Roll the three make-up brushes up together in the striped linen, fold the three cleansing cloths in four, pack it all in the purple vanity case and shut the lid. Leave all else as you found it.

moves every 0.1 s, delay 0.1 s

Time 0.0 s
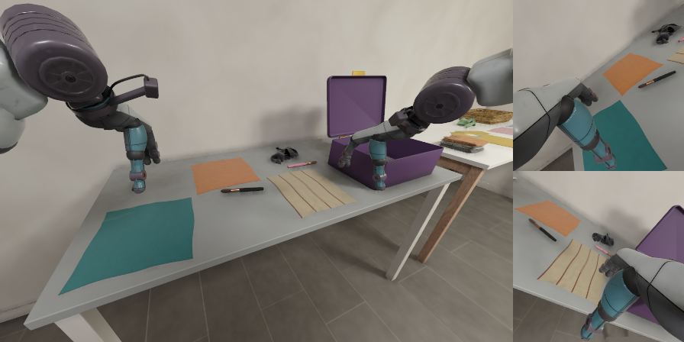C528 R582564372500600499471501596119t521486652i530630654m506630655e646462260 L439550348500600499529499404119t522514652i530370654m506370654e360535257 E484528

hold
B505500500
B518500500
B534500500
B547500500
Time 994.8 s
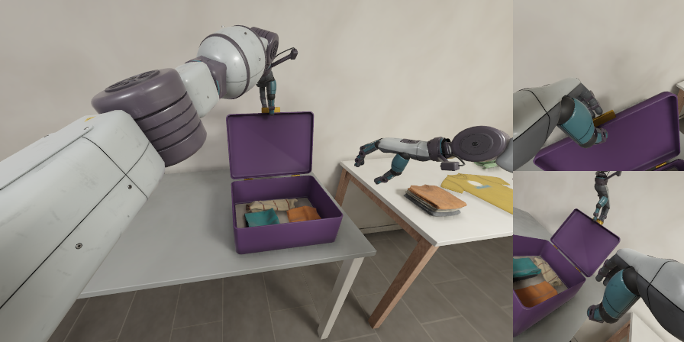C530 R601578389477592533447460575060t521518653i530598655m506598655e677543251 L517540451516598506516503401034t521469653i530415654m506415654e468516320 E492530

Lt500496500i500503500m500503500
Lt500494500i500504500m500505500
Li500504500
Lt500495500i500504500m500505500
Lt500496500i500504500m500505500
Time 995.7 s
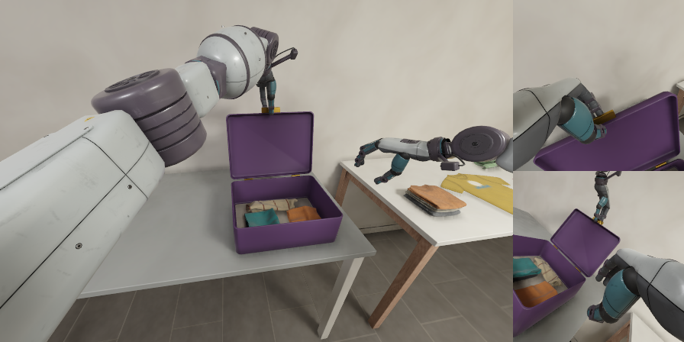C530 R601578389477592533447460575060t521518653i530598655m506598655e677543251 L517540451516598506516503401017t521462654i530424654m506425654e468516320 E492530

Li500505500m499500500
Li500505500m500499500
Li500505500
Lt500497500i500501500m500501500
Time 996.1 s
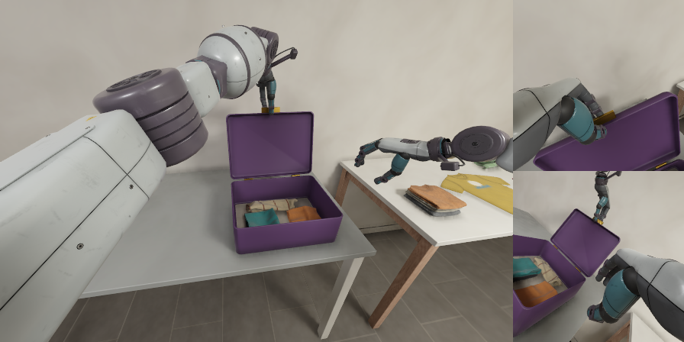C530 R601578389476592533447460575060t521518653i530598655m506598655e677543251 L517540452516598506516503401015t522463654i530429655m506426655e469516320 E492530

Lt500494499i500502499
Lt500490498i500504498m500503499
Lt501489497i500506497m500504498
hold
Lt501490497i499507498m500504499
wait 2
L501500499501500500500
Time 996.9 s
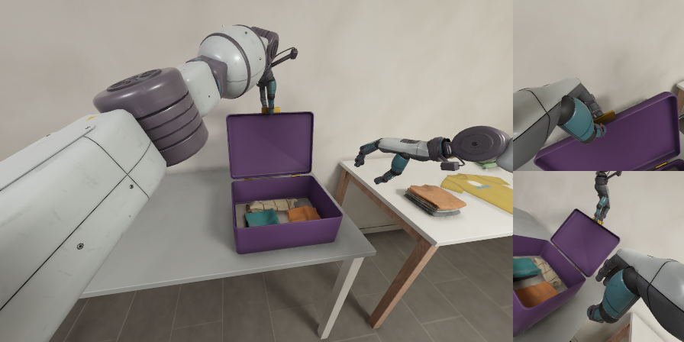C530 R601578389477592533447460575060t521518653i530598655m506598655e677543251 L517540452516599506516503401010t522459653i529430655m506429654e469516320 E492530

L501499497502501500500e480499502
L501499495502501499500t500493498e475497502
L502498494502500499500
L502498494502500500500
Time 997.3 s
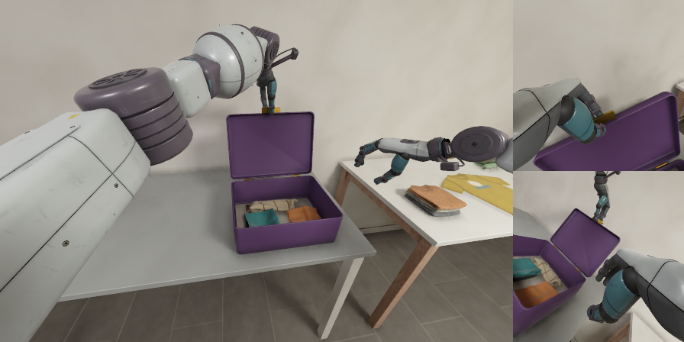C530 R601579389476592533447460575060t521518653i530598655m506598655e677543251 L518540450516598508516505401009t522459653i529429655m505429654e463516320 E492530

L502498494502500500500
L501498494502500500500
L501498494502500500500t501494499
L501498494502501500500
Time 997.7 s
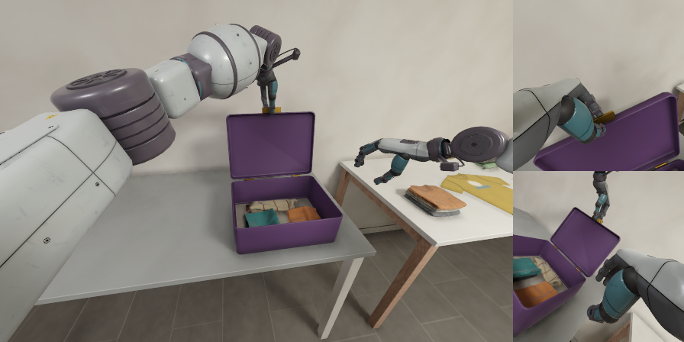C530 R601579389476592533447460575060t521518653i530598655m506598655e677543251 L518539448516598511516508402009t521458653i529430655m505429654e455516320 E492530

L502497494502501500500e488495499
L501497494e490494499
L501497494502500500500e489498500
L501497494
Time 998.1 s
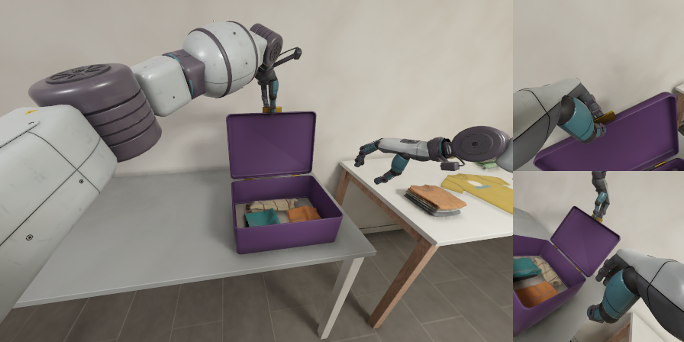C530 R601578389476592533447460575060t521518653i530598655m506598655e677543251 L519538445516598513515510402008t521458653i529430655m506429654e450514320 E492530

L501499494502500500500t501493498
L501500494502500500500m500501500
L501499494t500495499
L501499495502500500500
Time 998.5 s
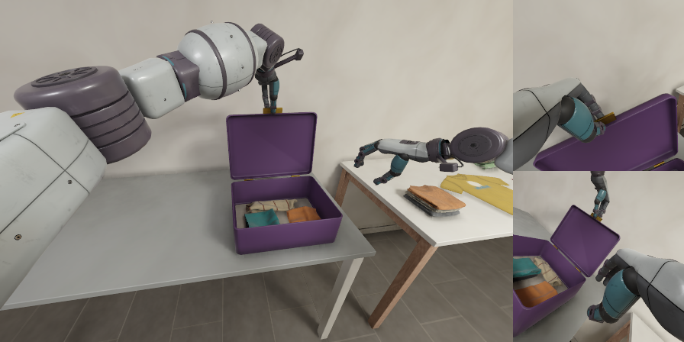C530 R601579389476592533447460575060t521518653i530598655m506598655e677543251 L519538443515598516515514402004t522455652i529431654m506431654e446515320 E492530

L501499495
L501499494502500501500
L501499493
L500499493502500500500
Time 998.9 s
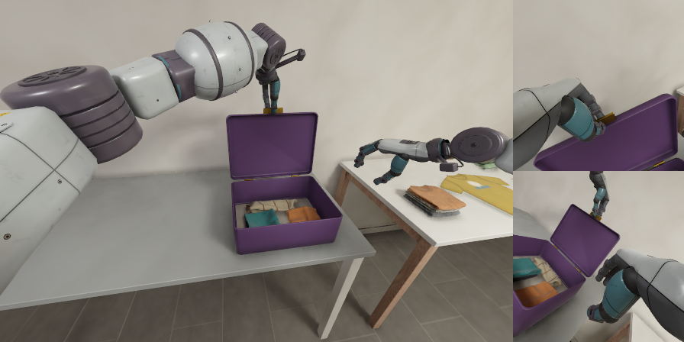C530 R601579389476592533447460575060t521518653i530598655m506598655e677543251 L520537441515597518515516403003t522455652i529431654m506431654e442515319 E492530

L500499494502500500500t500495498i500506498m500502499
L501499494502501500500
L501499495
L500500497501500500500
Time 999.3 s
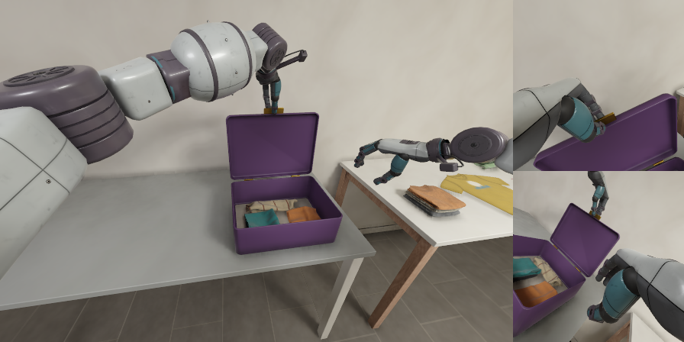C530 R601579389476592533447460575060t521518653i530598655m506598655e677543251 L520537438515597521515519403003t522455652i529432654m506432653e438515318 E492530

hold
hold
hold
L500499495501500500500
L501498491502500500500e490496497
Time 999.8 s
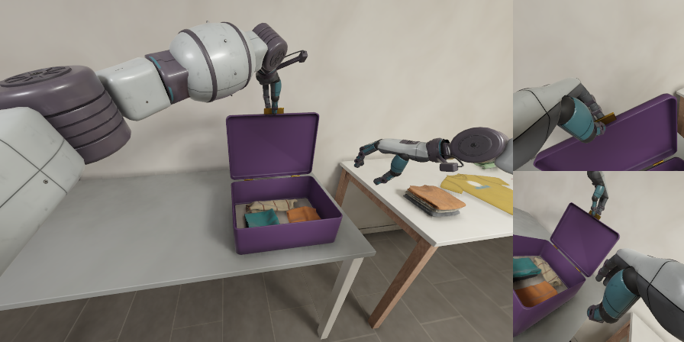C530 R601579389476592533447460575060t521518653i530598655m506598655e677543251 L520537438514597521515519403003t522455652i529432654m506432653e437515318 E492530

L501498488503500501500e488493496
L501498487503500501500e487496496
L501498487504500501500
L501499486504500500500
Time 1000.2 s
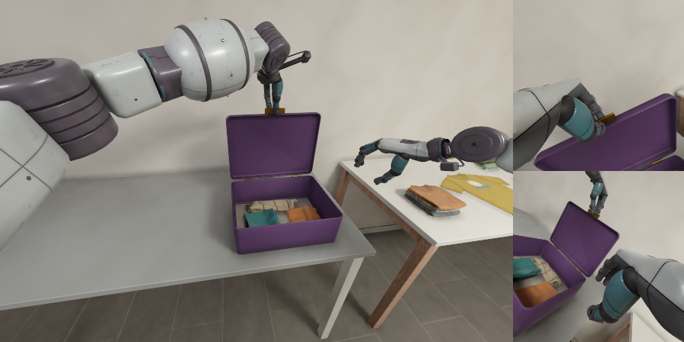C530 R601579389476592533447460575060t521518653i530598655m506598655e677543251 L521536434513596525515523404003t522455652i529432654m506432653e433513317 E492530

L502499484504500500500
L502499482505501501500
L502499480505501501500
L502500477506500501500e485495495
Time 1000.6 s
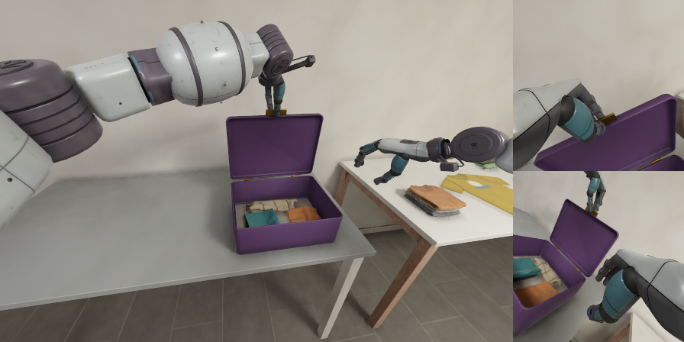C530 R601579389476592533447460575060t521518653i530598655m506598655e677543250 L522536427513594532515530406003t522455652i529432654m506432653e427513315 E492530

L503502475507500501500
L504503473507500501500
L504504471508500501500
L504506469509500502500e486499495
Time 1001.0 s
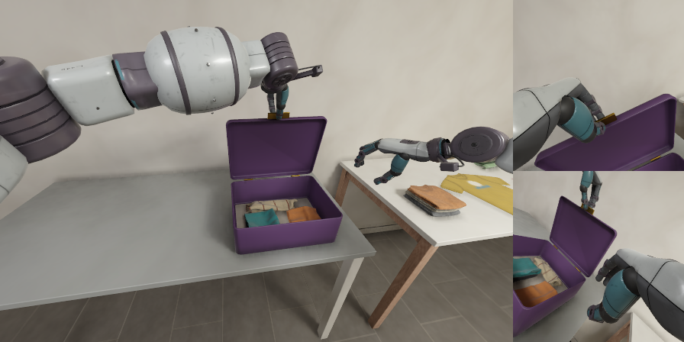C530 R601579389476592533447460575060t521518653i530598655m506598655e677543251 L523537418511590541514540409003t522455652i529432654m506432653e420512313 E492530

L504508467509500502500e486500495
L504509466509500502500e489503497
L504512466510500501500e491505498
L505514465510500501500e494505499
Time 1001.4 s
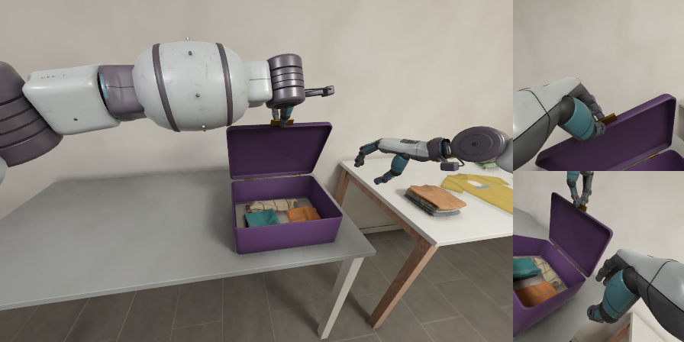C530 R601579389476592533447460575060t521518653i530598655m506598655e677543251 L525540405509584554513552416003t522455652i529432654m506432653e414513312 E492530

L505517465510500502500e496506500
L505519466511500502500e498506501
L505521466511500502500
L504523467511500502500
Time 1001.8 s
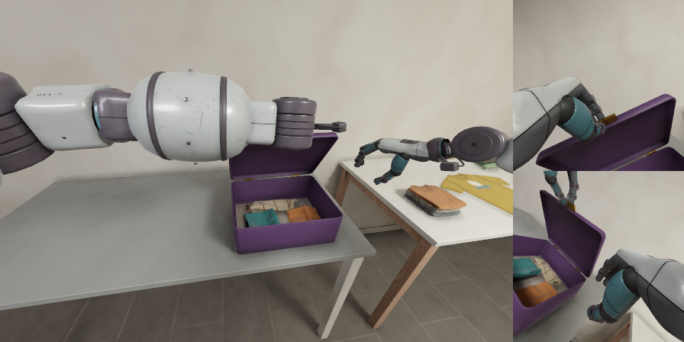C530 R601579389476592532447460575060t521518653i530598655m506598655e677543251 L527546391508574567512566426003t522455652i529433654m506432653e412516311 E492530

L504525469511500502500e506512505
L504525472511500502500e510511506
Re500500501 L504526474510499502500e512513507
Re500499501 L503526476510499502500e513515507
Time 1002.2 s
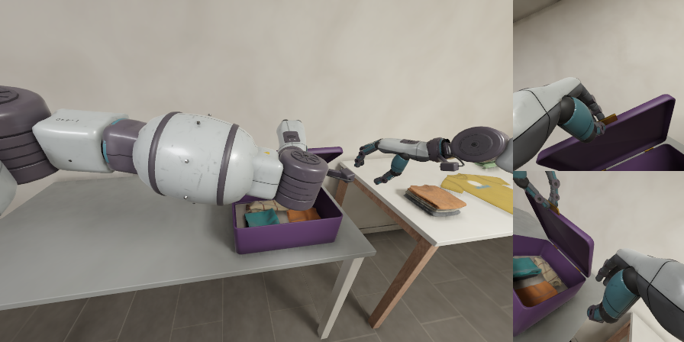C530 R601579389476592532447460575060t521518653i530598655m506598655e677543251 L529556378506562578510578438003t522455652i529433654m506432653e415521314 E492530

L503527478509500502500e514517507
L503526480509500502500e513518507
Re500498499 L502525483508500501500e511525506
L501523485508499501500e507533505
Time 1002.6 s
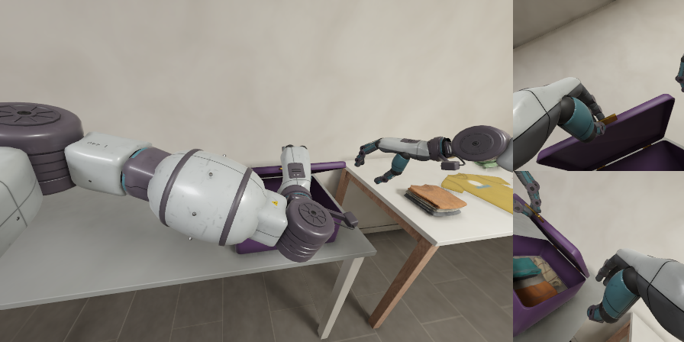C530 R601578389477592532447460575060t521518653i530598655m506598655e677543250 L531565369505550586508586449003t522455652i529433654m506432653e420528316 E492530

L501521487507499501500e504539503
R500502499500500500500 L501522488506500502500e501541501
R500499500 L501518491506500501500e499537499
L500518492506500501500e499536498
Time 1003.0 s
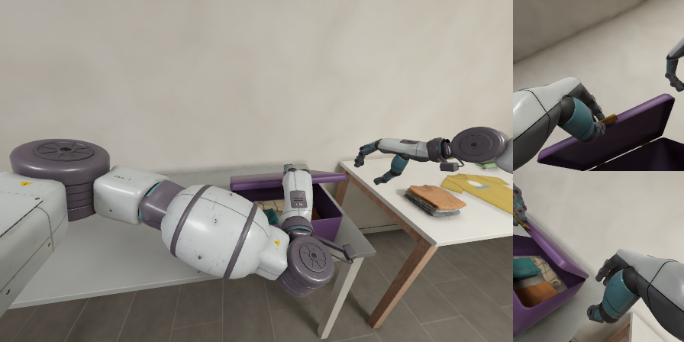C530 R601579389476591533447460575060t521518653i530598655m506598655e677543250 L532575363503541591506591459003t522456652i529433654m506432653e422544318 E492530

L500515494505500501500e499530497
L500514495504500501500e499525497
L500511496504500500500e500521497
L500512496504500500500e500520497
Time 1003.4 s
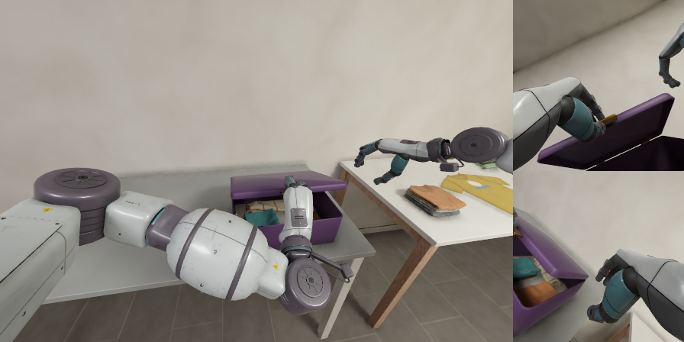C530 R601579389476591533447459575060t521518653i530598655m506598655e677543250 L532582360503534594505594465003t522456652i529433654m506432653e422557317 E492530

L500511497504500500500e499518497
L499509497503500501500e499518496
L499506499e498510498
hold
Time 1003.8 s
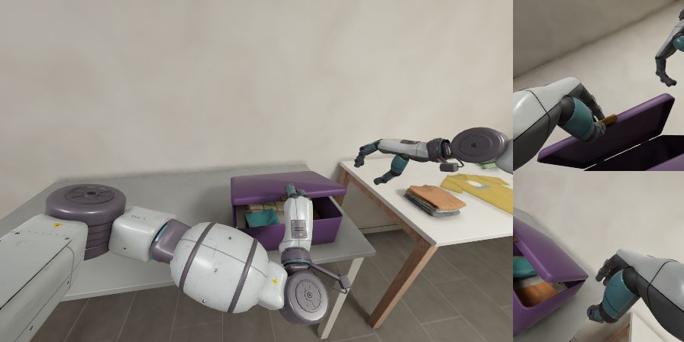C530 R601579389476591533447460575060t521518653i530598655m506598655e677543251 L532586359503529596505595471003t522456652i529433654m506432653e422565316 E492530

hold
hold
L499505500502500500500e500508498
L499511499503500500500e499518495
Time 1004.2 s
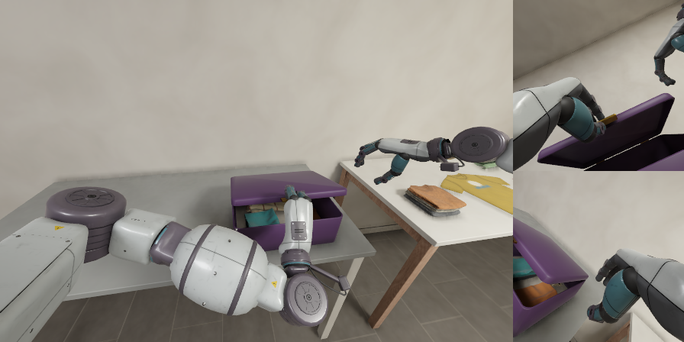C530 R601579389476591533447460575060t521518653i530598655m506598655e677543250 L532586359503529596504596471003t522456652i529433654m506432653e422566316 E492530

L500516498504500500500e499527493
L500518498505500501500e498532490
L500520497506500501500e497535488
L499519498506500501500e497534487
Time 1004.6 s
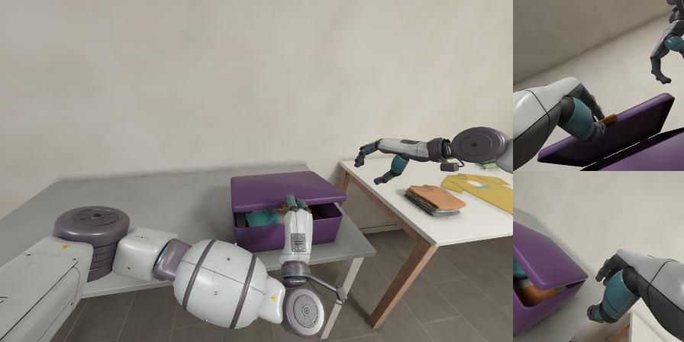C530 R601579389476591533447460575060t521518653i530598655m506598655e677543251 L533593357502522597503597478002t522456652i529433654m506432653e422576313 E492530

L499520498506500501500e497534486
L500520499506500501500e497532485
L499517499505500500500e498527486
L499514500504500500500e498520489
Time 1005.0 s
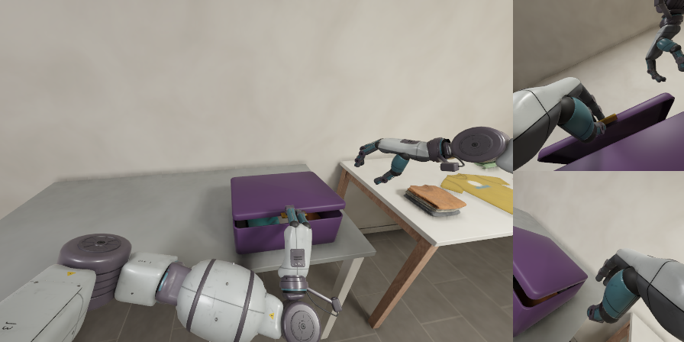C530 R601579389476591533447459575060t521518653i530598655m506598655e677543251 L533600355502514599502599486002t522456652i529433654m506432653e421590307 E492530

L499511501503500501500e498516491
L499508501502500501500t498494499i500503500e497513492
L499504502501500500500e498508495
hold
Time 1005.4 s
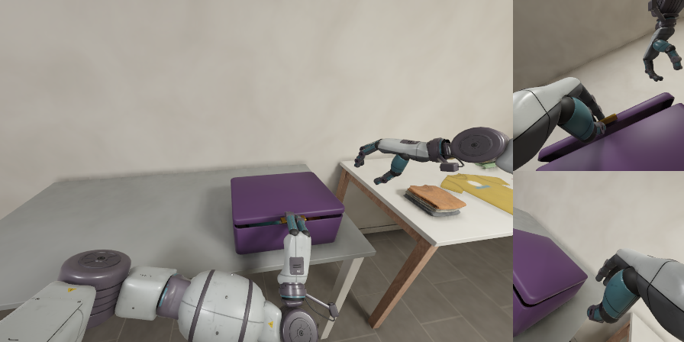C530 R601579389476591533447460575060t521518653i530598655m506598655e677543251 L533604355502510599502599490003t522456652i529433654m506432653e420598303 E492530

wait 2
L499501502
L499502503501500501500e498506496
L499504503e497511492
L499504503501500500500t500493498i500505498m501502500e497512491
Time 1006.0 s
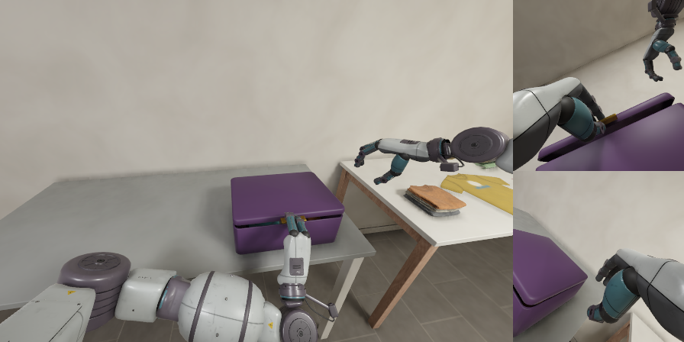C530 R601579389476591533447460575060t521518653i530598655m506598655e677543251 L533605355502509600501600491003t521455653i529433655m506432653e420600302 E492530

L499504503501500500500e497511492
L499505503501500500500e497512492
L499505503501500500500e497512492
L500500501500500500500e500497502
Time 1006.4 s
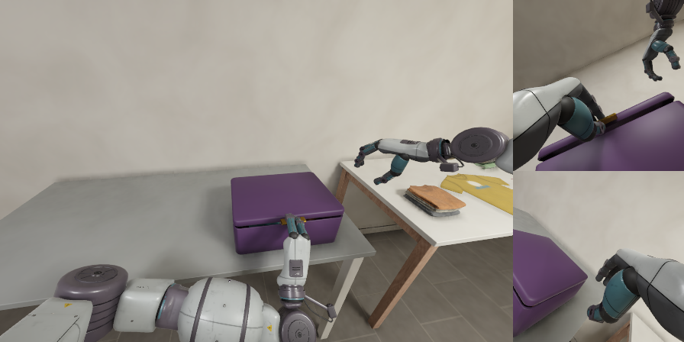C530 R601579389476591533447460575060t521518653i530598655m506598655e677543251 L533606355502507600501600492002t522454652i530432655m506432654e419605298 E492530

L499499502
hold
hold
hold
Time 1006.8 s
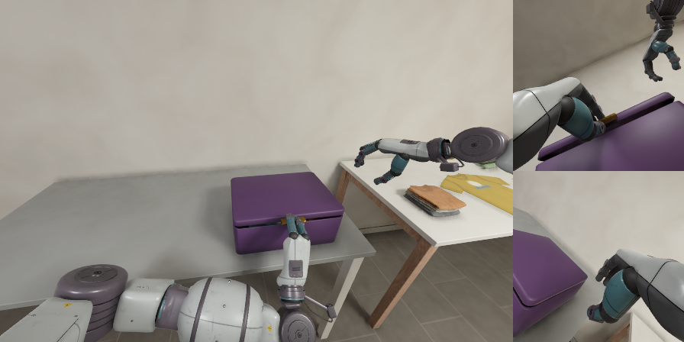C530 R601579389476591533447460575060t521518653i530598655m506598655e677543251 L533606355502507600501600493002t522454652i530432655m506431654e419605299 E492530

hold
Lt500491497i500509497m500504498
L499501503t501482494i499514495m500507497
Lt502477492i499517493m500509496
L499502502e498505496
L499503503t502478491i500517492e498510492
L499504503e497512491
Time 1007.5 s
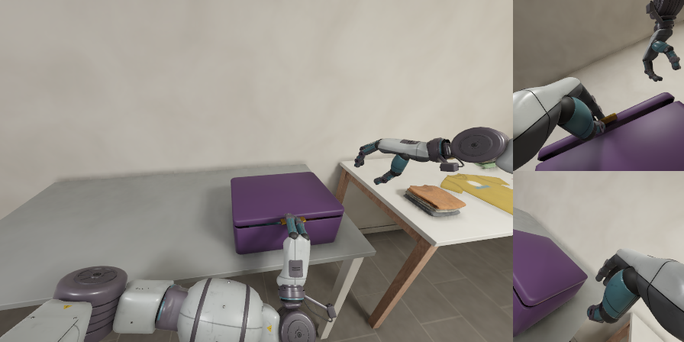C530 R601579389476591533447460575060t521518653i530598655m506598655e677543251 L533606355502507600501600493000t522453652i530433655m506432654e419605298 E492530

L499504503e498510492
Le498507495
L499504502
L499505502
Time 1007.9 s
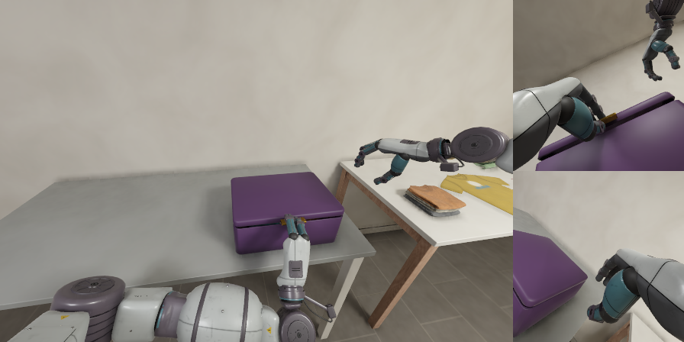C530 R601579389476591533447460575060t521518653i530598655m506598655e677543251 L533607355502507600501600493000t522453652i531433654m506432654e418609295 E492530

L500505503
L500505503
L499505503
L499505503
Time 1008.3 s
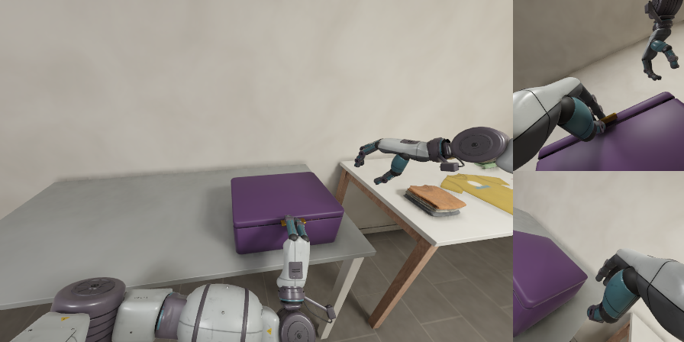C530 R601579389476591533447460575060t521518653i530598655m506598655e677543251 L533608355502507600501600493000t522453652i531433654m506432654e418610295 E492530

L500505503
L500505503
R500501501 L500505503
L499505503
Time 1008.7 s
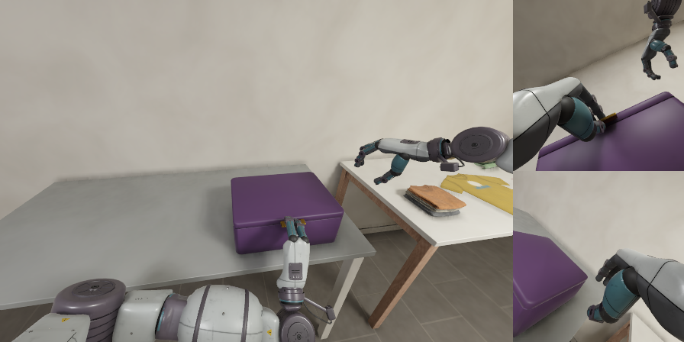C530 R601579389476591533447460575060t521518653i530598655m506598655e677543251 L533609355502507600501600493000t522453652i531433654m506432654e419611294 E492530

L499505503
L500506503
L500507503
L500508503t503479492i497519492m501510495
L500508503
